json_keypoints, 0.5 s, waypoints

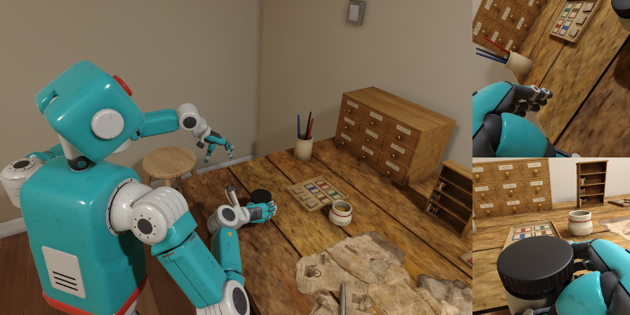R 364 -264 808, 87 12 -48, 21 -97 13, 52, tips 10 -1 82, 15 61 83, 4 62 83, -8 60 80, -19 58 72. L 444 -109 882, 0 1 -100, -63 78 1, 63, tips 10 8 81, 14 -69 82, 2 -70 83, -8 -70 81, -19 -69 68. Camera -308 -426 1403, 80 28 -54, 32 -95 -1
{"right": {"points": [259.7, -278.8, 866.3, 356.2, -229.1, 803.6, 371.2, -299.2, 812.8], "thumb": [9.9, -1.0, 81.9], "index": [14.9, 60.7, 83.2], "middle": [3.6, 61.7, 83.1], "ring": [-7.8, 60.2, 80.3], "little": [-18.5, 58.1, 72.1]}, "left": {"points": [443.9, -110.2, 1002.3, 417.6, -76.8, 882.6, 469.8, -141.8, 882.0], "thumb": [10.1, 8.0, 81.2], "index": [13.9, -68.7, 82.3], "middle": [2.4, -69.7, 82.7], "ring": [-8.5, -70.5, 80.7], "little": [-19.0, -68.6, 67.6]}}

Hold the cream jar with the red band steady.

{"right": {"points": [232.6, -357.3, 845.7, 333.0, -320.9, 784.0, 341.4, -377.0, 791.0], "thumb": [12.9, 25.0, 79.9], "index": [14.8, 47.5, 83.0], "middle": [4.3, 53.1, 82.6], "ring": [-7.2, 56.7, 80.3]}, "left": {"points": [443.9, -110.3, 1002.2, 417.6, -76.9, 882.5, 469.8, -141.9, 881.9], "thumb": [10.5, 8.3, 80.8], "index": [13.5, -69.6, 82.0], "middle": [2.5, -69.8, 82.7], "little": [-18.9, -68.9, 68.0]}}
